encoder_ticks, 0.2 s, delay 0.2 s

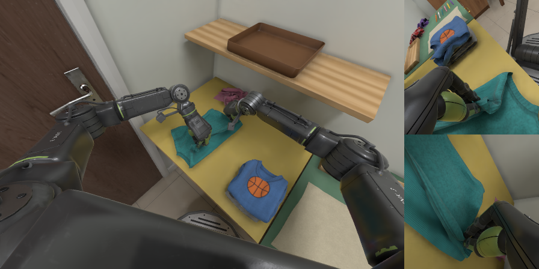R joints 65 15 -81 72 48 -54 -4, 593 -12 38, 24 -29 -93, 52 84 -13, 0, tips 14 39 125, 21 50 126, 4 48 126, -12 47 122, -28 49 109. L joints 59 39 -73 89 103 -76 -77, 414 116 53, -1 0 -100, 48 88 -1, 0, tips 15 -39 126, 22 -52 126, 4 -52 126, -12 -47 122, -28 -49 109. Torso joints 384. Base. Head 14 55. Camera 93 19 602, 55 14 -82, 25 -97 0
2788,2218,1131,2863,2591,1431,2002,0,14,39,125,21,50,126,4,48,126,-12,47,122,-28,49,109,2723,2490,1216,3061,3219,1183,1171,0,15,-39,126,22,-52,126,4,-52,126,-12,-47,122,-28,-49,109,384,0,0,2048,2213,2674

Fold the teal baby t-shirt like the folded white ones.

2794,2196,1130,2829,2607,1419,1990,0,17,61,117,20,38,120,5,42,123,-12,47,122,-28,50,109,2719,2482,1213,3064,3212,1190,1179,0,16,-62,117,20,-39,120,4,-46,122,-12,-47,122,-28,-50,109,384,0,0,2048,2212,2673
